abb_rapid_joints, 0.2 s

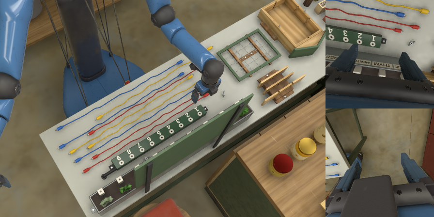R joints 46 50 45 0 -95 -46, 511 -663 213, 0 0 -100, 0 -100 0, 94. L joints 2 27 77 0 -104 -2, 596 231 165, 0 0 -100, 0 100 0, 94. Torso joints 810. Base. Camera 997 -347 1620, -28 25 -93, 56 83 6
T_ROB_R: MoveAbsJ [46.1,49.7,45.1,0.0,-94.9,-46.1], vmax, fine, tool0;
T_ROB_R: g_MoveTo 94.0;
T_ROB_L: MoveAbsJ [1.8,27.1,77.0,0.0,-104.1,-1.8], vmax, fine, tool0;
T_ROB_L: g_MoveTo 94.0;
Set_torso [810.1];
Set_base [0.0,0.0,0.0];

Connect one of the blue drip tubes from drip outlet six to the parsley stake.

T_ROB_R: MoveAbsJ [46.1,49.8,45.9,0.0,-95.8,-46.1], vmax, fine, tool0;
T_ROB_L: MoveAbsJ [1.8,27.2,77.6,0.0,-104.9,-1.8], vmax, fine, tool0;
Set_torso [784.9];
